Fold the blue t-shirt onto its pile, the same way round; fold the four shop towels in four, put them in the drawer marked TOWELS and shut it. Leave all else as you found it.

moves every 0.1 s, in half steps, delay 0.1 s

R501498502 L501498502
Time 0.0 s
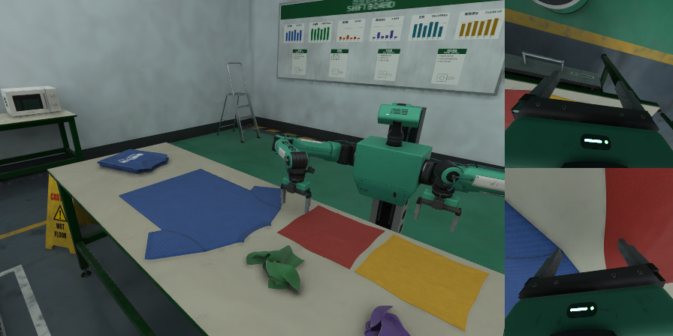C522 R550660526500600500576500434110e543617619 L677656485499600500575500434110e767615475

E491498
E468491
E435483
E401474
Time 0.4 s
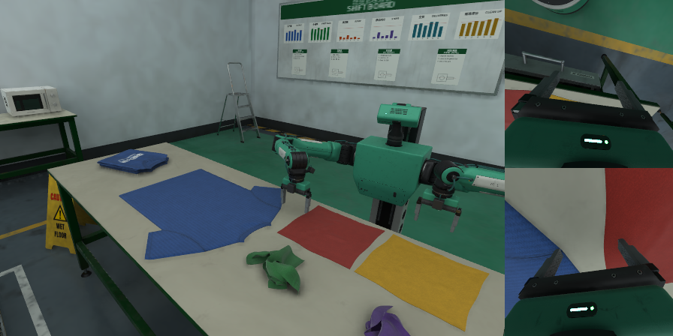C522 R550660526500600500576500434110e544617619 L677656485499600500575501434110e767615475

E376467
E363463
E365464
E382468
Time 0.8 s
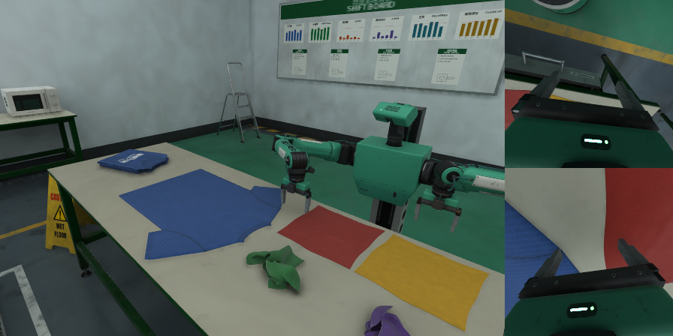C522 R550660526500600500576500434110e544617619 L677656485499600500575501434110e767615475

E411476
E447486
hold
hold
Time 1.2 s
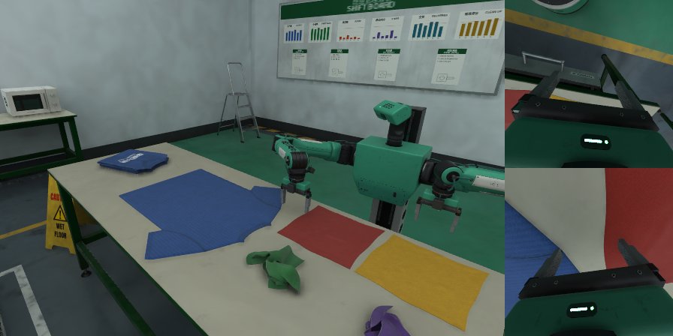C522 R550660526500600500576500434110e544617619 L677656485499600500575501434110e767615475

hold
hold
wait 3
R500492502 L500492502
R500484502e500488498 L500484502e496486498
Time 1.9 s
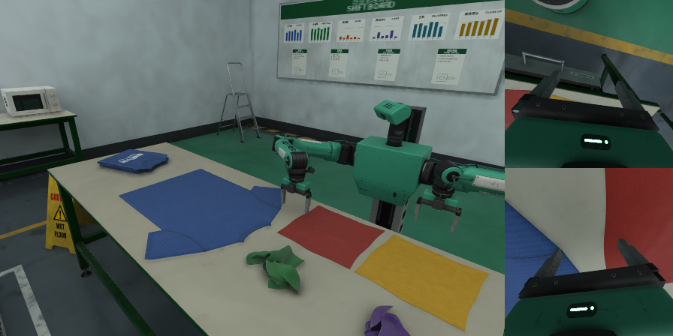C522 R550659526500600500576500434110e544617619 L677656485499600500575501434110e767615475

R500474502e500476498 L500474502e498474498
R502464502e500466498 L502466502e498464500
R502458502e500462496 L502458502e498460500
R500450502e502456496 L500448502e496454500
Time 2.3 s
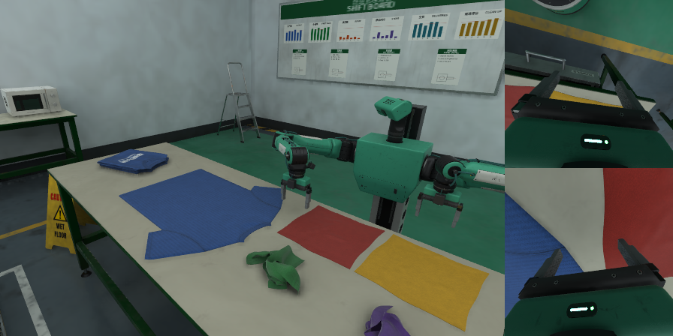C522 R550652526500600500576500434110e544610619 L677649485499600500575501434110e768608475

R500448502e502458496 L500448502e494458500
R500456502e500464496 L500456502e496464498
R502456502e500462496 L500458502e496460498
R502456502e500460496 L502456502e498458498
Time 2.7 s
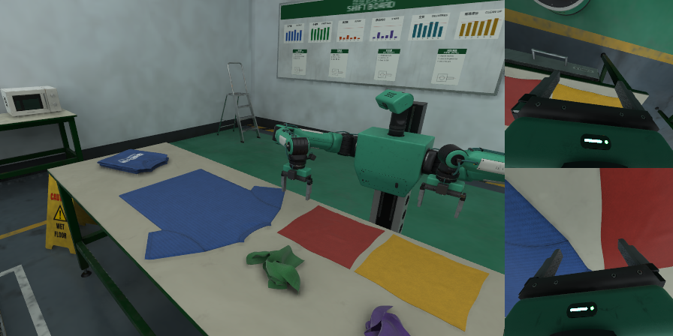C522 R550641526500600500576500434110e544601619 L677638485499600500575501434110e767599475

R500456502e500458496 L502454502e498456500
R500456502e500458496 L500456502e496456500
R500458502e500460496 L500458502e496458498
R502456502e500458496 L500456502e496458498
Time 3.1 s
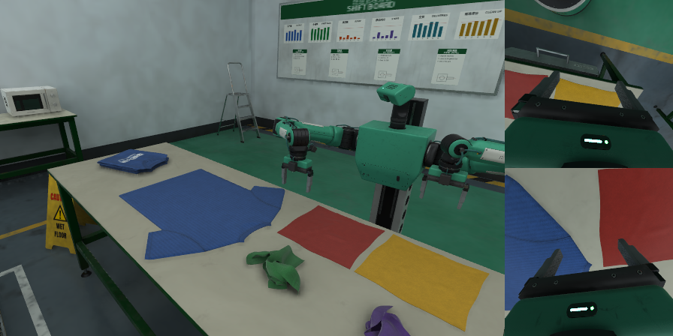C522 R550633526500600500576500434110e544592619 L677630485499600500575501434110e767590475

R502454502e500456496 L502454502e496456500
R500452502e500456496 L500452502e496454500
R500452502e500458496 L500452504e496456500
R500456502e500460496 L500456502e496458498
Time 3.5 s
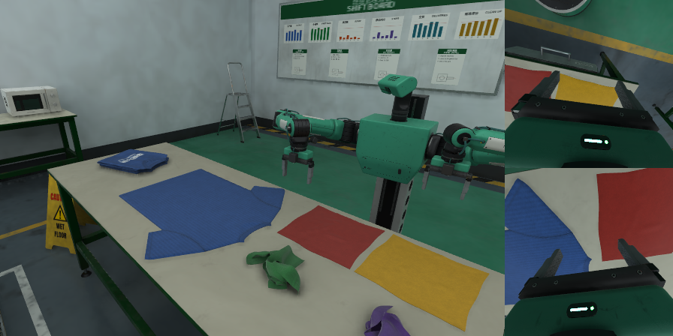C522 R550623526500600500576500434110e544582619 L677620485499600500575501434110e767580475

R502458502e500460496 L502458502e498458498
R502454502e500456496 L502454502e498456500
R502454504e500458496 L500454502e496456500
R500456504e500460496 L500456502e496458498
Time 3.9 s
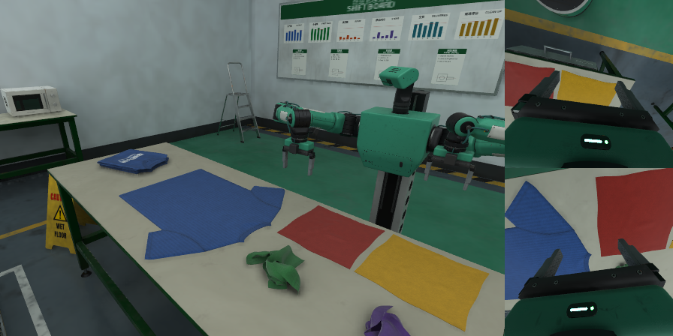C522 R550614526500600500576500434110e544573619 L677611485499600500575501434110e767571475

R500456502e500460496 L500456502e496458498
R500454502e500458496 L502454502e496456498
R502454502e500456496 L502452504e496454500
R502456502e500458496 L502456504e496456500
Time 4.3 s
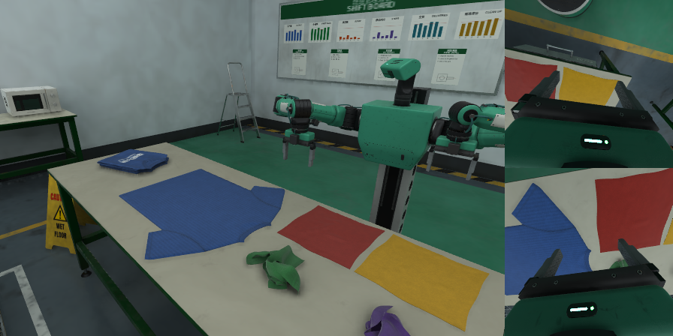C522 R550605526500600500576500434110e544563619 L677602485499600500575500434110e767562475

R500458502e500460496 L500460502e496458498
R500466502e500462496 L500466502e496460498
R500476502e500472498 L500474502e498468498
R502486504e500486496 L502484502
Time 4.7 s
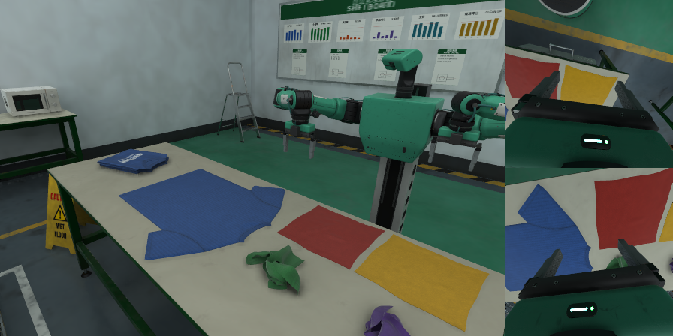C522 R550598526500600500576500434110e543555619 L677594485499600500575500434110e767553475

hold
R500496502
hold
hold
